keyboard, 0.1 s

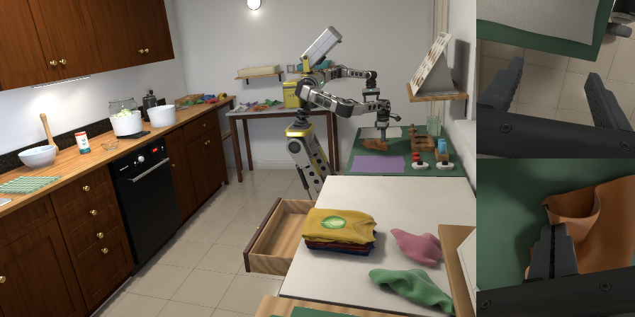R 763 662 2019, 0 100 1, -52 1 -85, 2. L 850 552 2461, -8 98 -19, -92 0 39, 66. Base. Camera 1501, -4 31 95, 99 14 0

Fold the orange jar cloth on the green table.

R> a3 r7 s5 i1 l1 x2
